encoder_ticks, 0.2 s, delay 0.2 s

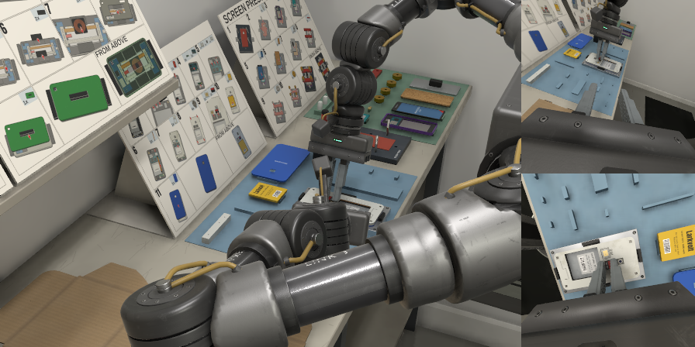R joints 101 45 -121 118 -50 3 -111, 453 -234 38, -1 29 -96, 100 2 0, 10. L joints 73 43 -97 142 -17 -29 -103, 359 9 144, 20 -88 -44, -98 -22 0, 40. Torso joints 704. Base. Camera 17 1048 823, 36 -79 -49, -90 -43 4
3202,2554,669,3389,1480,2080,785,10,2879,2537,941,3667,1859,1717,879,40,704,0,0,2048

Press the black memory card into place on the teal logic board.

3197,2555,668,3387,1483,2076,783,8,2879,2536,941,3667,1859,1716,879,40,704,0,0,2048
